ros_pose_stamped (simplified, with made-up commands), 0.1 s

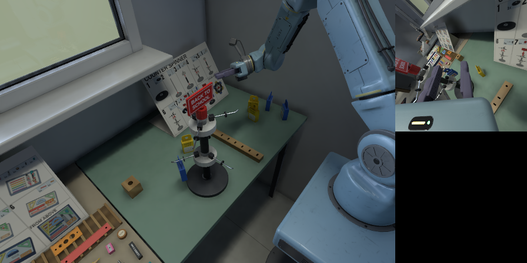R 597 -83 317, 58 79 -19, 68 -60 -42, 37. Base. Camera 126 475 738, 54 -49 -69, -73 -68 -8
pose: {position: {x: 0.5967, y: -0.0831, z: 0.3169}, orientation: {x: -0.747, y: -0.190, z: -0.491, w: 0.407}}
gripper: {position: 0.0373}
base: {forward: 0.0000, left: 0.0000, turn_left: 0.000}

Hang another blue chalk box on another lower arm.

pose: {position: {x: 0.5634, y: -0.1283, z: 0.2895}, orientation: {x: -0.756, y: -0.084, z: -0.502, w: 0.412}}
